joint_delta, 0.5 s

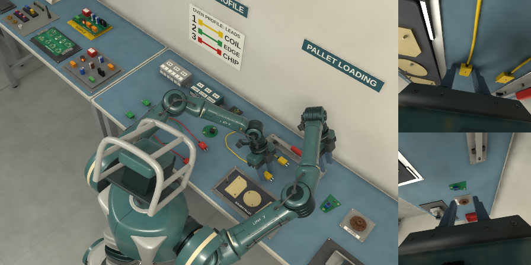R joints 115 22 -110 54 -91 108 -66, 589 -296 1000, 0 -48 -88, 100 -1 0, 38. L joints 107 0 -113 70 -49 53 144, 492 -136 866, -2 -45 -89, 100 -4 0, 38. Torso joints 256. Base. Camera -276 -469 2168, 45 40 -80, 69 -73 2

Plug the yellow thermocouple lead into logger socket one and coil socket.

R499499500497500500499500 L500497497500496497502464 B500500500
